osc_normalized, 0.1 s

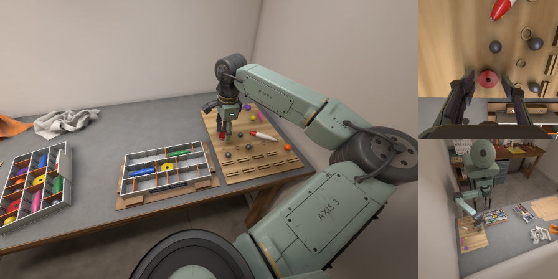R 652 -186 836, 0 0 -100, -100 -1 0, 54. Base. Head -14 46. Camera 234 -20 1262, 67 -17 -72, -24 -97 0

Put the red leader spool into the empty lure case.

[0.000, 0.000, 0.000, 0.000, 0.000, 0.000, 0.43, 0.000, 0.000, 0.000, 0.000, 0.000]
